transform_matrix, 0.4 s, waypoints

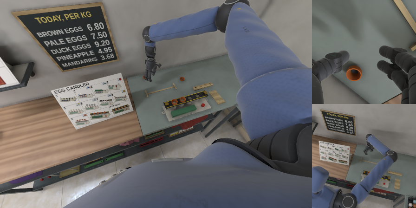R 876 -170 76, 3 0 -100, -75 66 -2, 53, tips 0 -38 176, 15 37 178, -15 37 178. Base. Head -14 56. Camera 128 -23 789, 54 -13 -83, -25 -97 0
matrix: -0.659 -0.752 0.031 0.876 -0.752 0.659 0.002 -0.170 -0.022 -0.023 -1.000 0.076; gripper: 0.053; thumb: 0.000 -0.038 0.176; index: 0.015 0.037 0.178; middle: -0.015 0.037 0.178
base: 0.000 0.000 0.000
head: -0.249 0.980

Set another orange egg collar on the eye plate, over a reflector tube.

matrix: -0.788 -0.613 0.058 0.950 -0.614 0.789 0.004 -0.128 -0.048 -0.032 -0.998 0.058
